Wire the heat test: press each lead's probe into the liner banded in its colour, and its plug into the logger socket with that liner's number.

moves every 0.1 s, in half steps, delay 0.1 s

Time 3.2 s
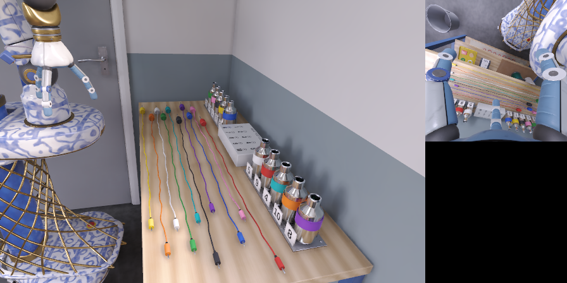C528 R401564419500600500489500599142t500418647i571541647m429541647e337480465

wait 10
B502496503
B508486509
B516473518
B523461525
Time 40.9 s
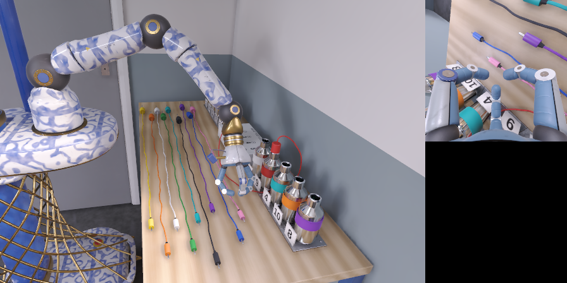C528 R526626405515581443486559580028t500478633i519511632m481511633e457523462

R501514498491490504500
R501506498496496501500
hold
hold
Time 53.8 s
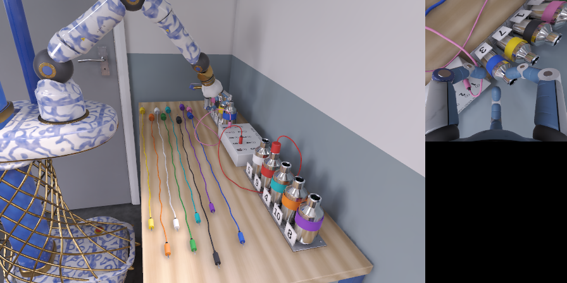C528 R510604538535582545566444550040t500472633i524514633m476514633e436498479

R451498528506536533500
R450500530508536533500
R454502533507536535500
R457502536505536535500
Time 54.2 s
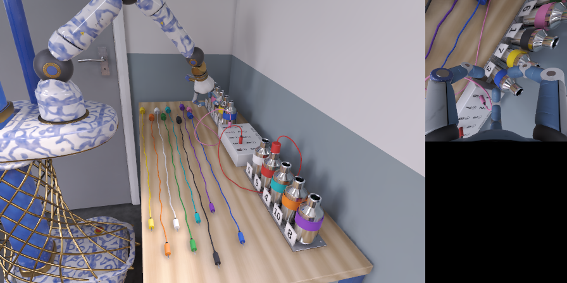C528 R499604544526587541588461527044t500470633i526515633m474515633e429495490

R460504539505536535500
R464504542508538533500
R465504545508538533500
R468506549507536535500
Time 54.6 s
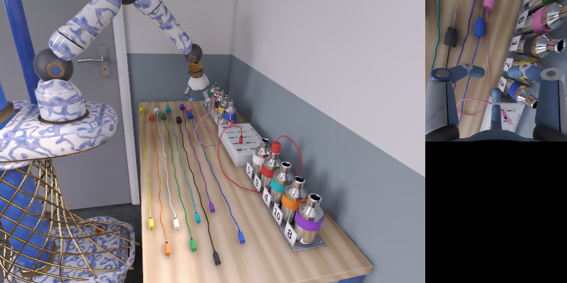C528 R490604552514590541599485499044t500470633i526515633m474515633e425496500

R472508550505536535500
R478508552506538533500
R477508554508538533500
R479510554508536533500
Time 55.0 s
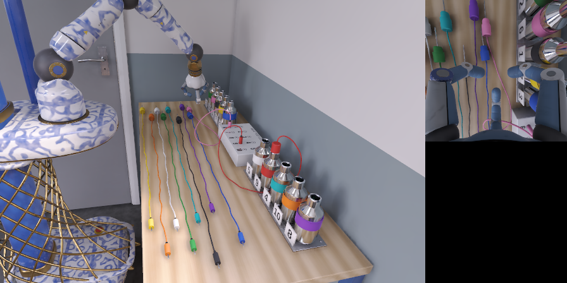C528 R483606564502591542595511470044t500470633i526515633m474515633e424500507

R481512555508536533500
R482516551508538533500
R484520545510538534500
R486528538510536534500
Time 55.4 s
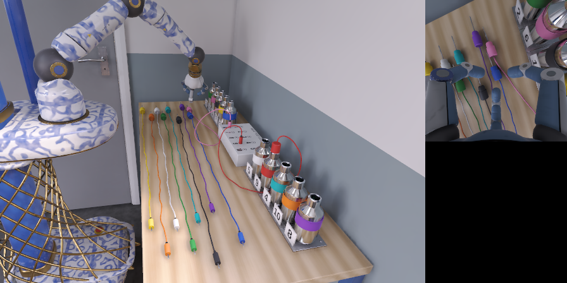C528 R479609576492587548577536447044t500470633i526515633m474515633e426507513

R490538528508536533500
R492546523508538533500
R495550517508536531500
R497548510507530527500
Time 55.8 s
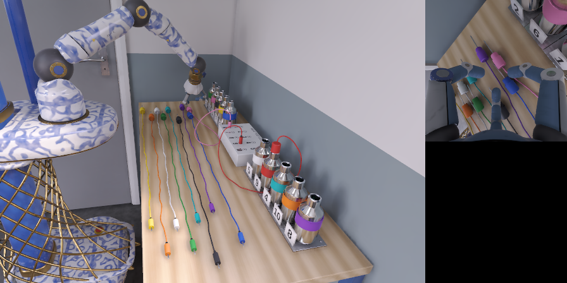C528 R476617583485581556547556432044t500470633i526515633m474515633e431515515

R497540505506524522500
R499526502504518516500
R499516502502512509500
hold
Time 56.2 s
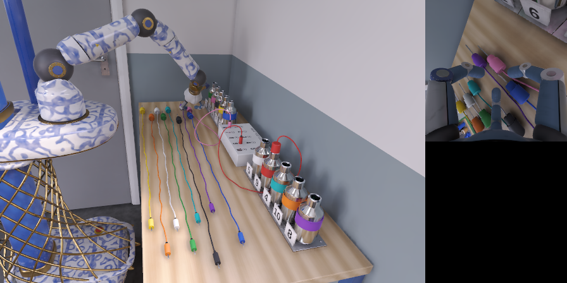C528 R475626585483576563522565427044t500470633i526515633m474515633e436523514

R500502500
hold
hold
R497508510
R494516521500498500500
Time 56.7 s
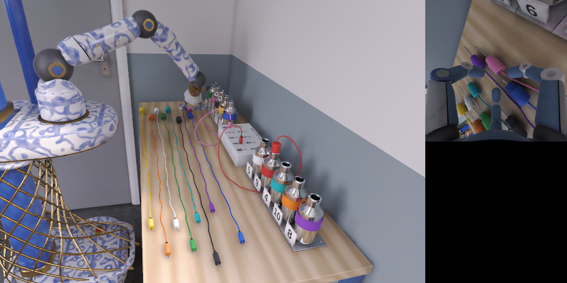C528 R475627585483576563520566427044t500470633i526515633m474515633e436523514

R494520523
R494520521
R495520517
R496520515
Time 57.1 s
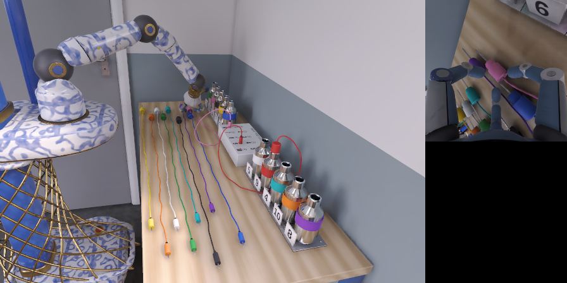C528 R474631590482576563521565427044t500470633i526515633m474515633e436528517

R496518514e496520515
R497514512
R497508505
hold
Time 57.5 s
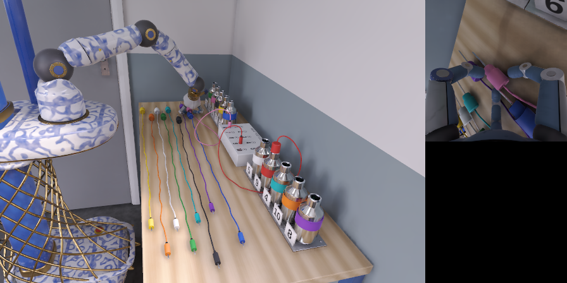C528 R473635593482576563521565427043t500470633i526515633m474515632e436532520

Rt500504500i497499500m502499500
R499504502t500506500i495498500m504498501
Rt500506500
Rt500504500i495498500m504499501
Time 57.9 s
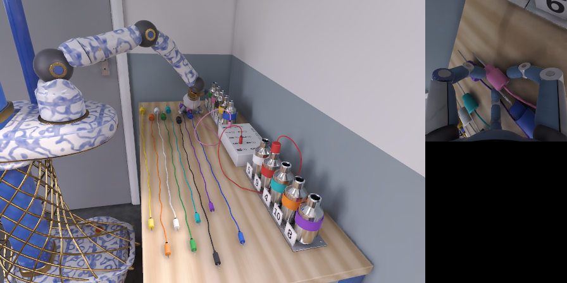C528 R473635593482576563521565427039t500473633i524513633m476513632e436532520

Rt500503500i495498500m505499500
Rt500498500i499500500m501501500
Rt500501499i496498498m504499498
Rt500504497i493497496m507497496
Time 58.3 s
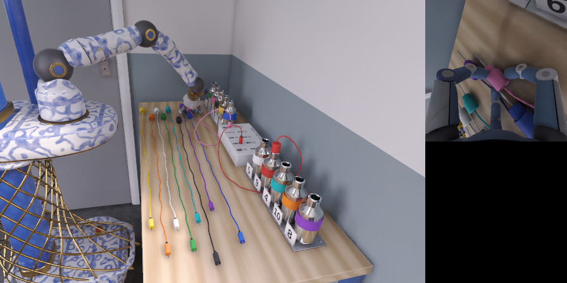C528 R473635593482576563521565427032t500476633i521512633m478511633e436532520

Rt500506497i491496495m509496495
R500502500i492496496m509497496
R500504500
hold
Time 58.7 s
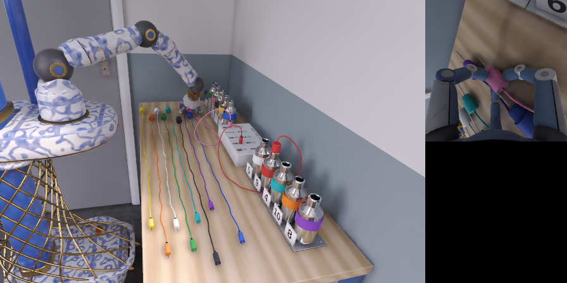C528 R473635593483576563521565427027t500477631i519510631m481509631e436532520

hold
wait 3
R501494498t500506498i491496496m508497497
R501482498i491495495m509497496
R503470497t500506498i490495495
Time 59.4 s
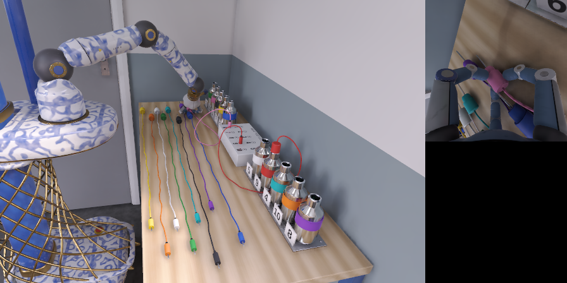C528 R473635593483576563521566427027t500478631i519510632m481509631e436532520

R502464492m510496495
R503456490
R503450488
R503458490
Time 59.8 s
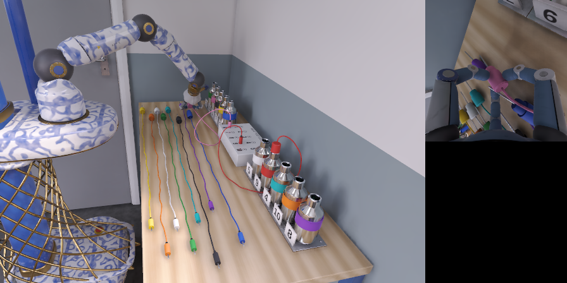C528 R474627592483575563520566427025t500479632i518510631m482509631e434526518

R502472492
R501486496t500503498i493497497m506498497
hold
hold
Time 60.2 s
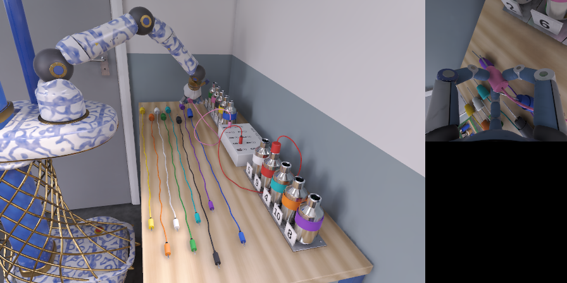C528 R474620590483576563520566427025t500479632i518510631m482509631e433521517

Rm507498497
hold
R500500500
hold
